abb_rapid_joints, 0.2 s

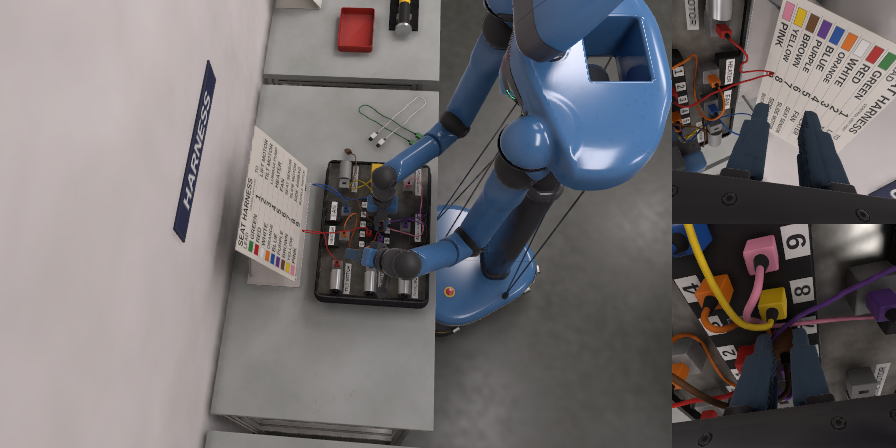R joints -44 14 91 10 -93 -41, 397 148 145, 2 26 -96, -100 6 -1, 17. L joints 37 7 128 46 -108 -106, 479 331 354, 63 -38 -68, 75 8 65, 28. Torso joints 845. Base. Camera 442 951 1986, 5 -40 -91, -100 -3 -4
T_ROB_R: MoveAbsJ [-44.2,13.9,90.5,10.0,-93.0,-40.9], vmax, fine, tool0;
T_ROB_R: g_MoveTo 16.8;
T_ROB_L: MoveAbsJ [37.5,7.3,128.3,45.5,-107.6,-106.0], vmax, fine, tool0;
T_ROB_L: g_MoveTo 27.6;
Set_torso [844.6];
Set_base [0.0,0.0,0.0];

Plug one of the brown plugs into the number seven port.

T_ROB_R: MoveAbsJ [-44.5,14.5,87.8,9.4,-92.0,-40.9], vmax, fine, tool0;
T_ROB_R: g_MoveTo 0.0;
T_ROB_L: MoveAbsJ [37.4,7.8,127.5,45.5,-107.5,-106.0], vmax, fine, tool0;
Set_torso [843.5];
Set_base [-0.1,-0.2,0.0];
